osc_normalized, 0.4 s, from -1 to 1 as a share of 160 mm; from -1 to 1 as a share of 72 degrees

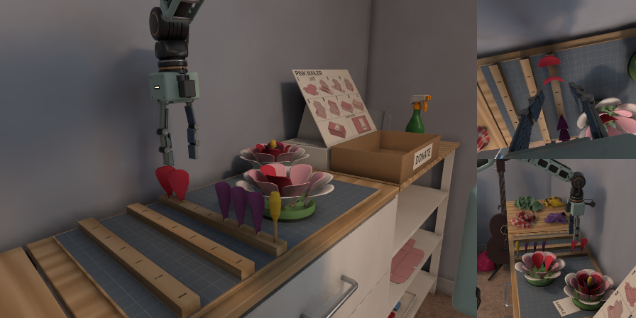R 670 -34 949, -2 0 -100, 8 -100 0, 62. Base. Camera 75 369 1108, 69 -68 -25, -71 -70 -3

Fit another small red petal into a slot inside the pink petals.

[0.080, 0.041, -0.035, 0.000, -0.002, -0.050, 0.10, 0.000, 0.000, 0.000]
